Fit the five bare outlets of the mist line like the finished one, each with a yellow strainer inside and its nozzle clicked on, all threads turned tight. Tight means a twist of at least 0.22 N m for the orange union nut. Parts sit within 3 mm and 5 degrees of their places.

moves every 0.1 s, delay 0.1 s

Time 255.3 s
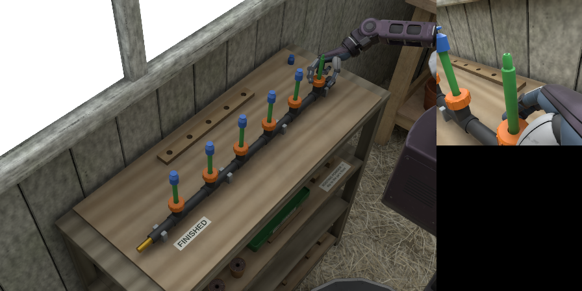C547 R582744542475571434406500535044t514515605i521572606m506573606r491533556l482533550e669700528

R505500516i499490499m499488498e493498502
R479499512i499488499e472500509
R466499505i500490499m500501500
R475500494i500499500m501505501
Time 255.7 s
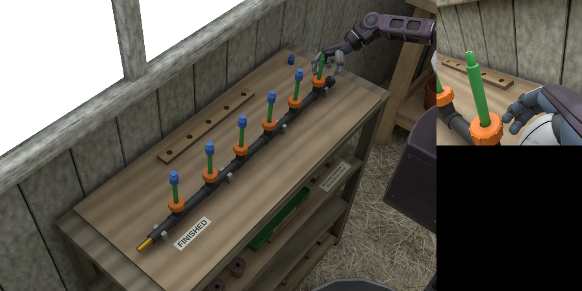C547 R580744549475570434406500535036t513513604i520563605m505560604r491533556l482533550e662700531

R491500485i500503501
R496500480
R492501478t504507501m500501500
R488501479t506511501
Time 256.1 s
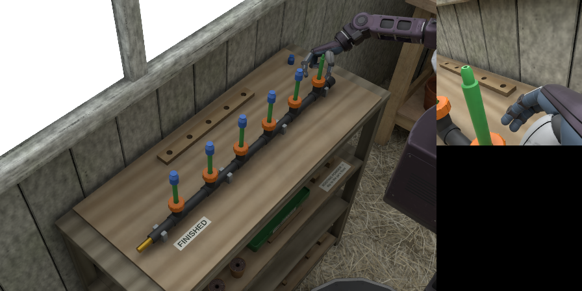C547 R577744545475571434406500535048t509504604i520565605m506565605r491533556l482533550e663700530

R498501481t505514501
R519500482t504516500
R530500488t503515499
R524501496t501507499
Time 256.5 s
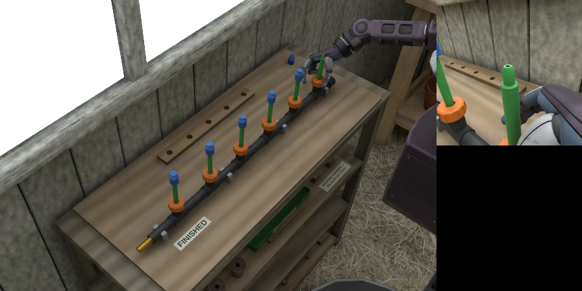C547 R578744539475571434407500536037t514516605i520565605m505566605r491534554l482533550e670699528

R512500505t499497500
R508500513t498494500m499492499
R504500514m499490499
R496500511t499497500m498488498
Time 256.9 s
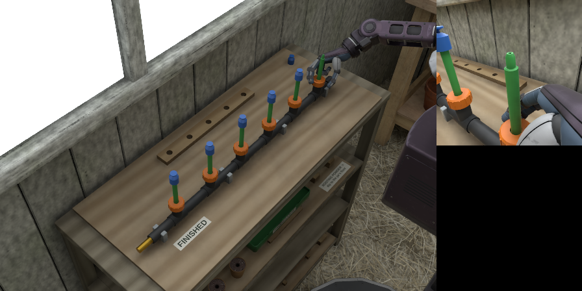C547 R581744540475571434406500534044t514515604i521570606m507574606r491533556l482533550e669700528

R492500505i499494499m498487497
Ri499494499m499490497
R498499499
Ri500500501m500496499
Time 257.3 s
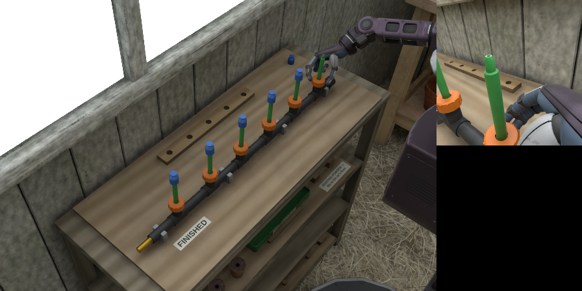C547 R580745543475571434406500535038t513513604i520564605m505563604r491533556l482533550e667700529

Rm500497500
Rt499504500i500495500m500499501
Rm500501501
R500499498t500505500i500496499m501502500
Rt500505499m500497499
Rt501516497i499491498m500492498r500501498l500500498
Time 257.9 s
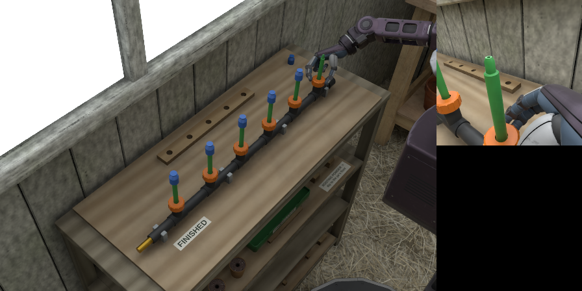C547 R580744543475571434407500536034t512517604i520563605m505563605r491534555l482533550e667700529

Rt503526492i498485496m500487496r500500497
Rt503528491i498484496m500486496l501500498
Rt503529491i498484496r500500498l501500498
Rr500500498
Rr500500498l500500498
R500499499500501500500r500500498l500500498e501495500
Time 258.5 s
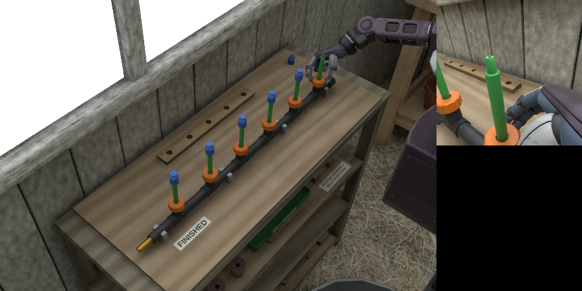C547 R579744543475571434406500535032t513518604i520562605m505562605r492533552l482533547e667700529

R501499499500508500500
R502499499500515500500t503528490r500500498l500501498
R502499498500519500500
R502500498500520500500
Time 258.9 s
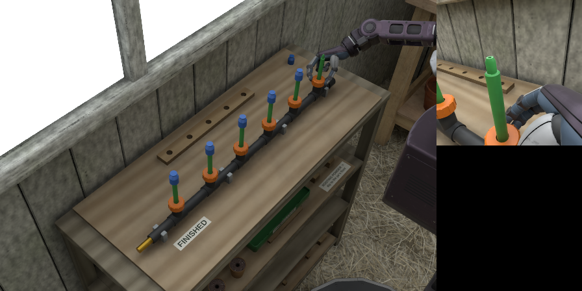C547 R580744543465571438413500550032t511518604i520562605m506562605r492533549l482534545e672698528

R502500498501520500500t505528491m499485495r500501499l500501498
R502500498501519500500
R501500498500513500500
hold
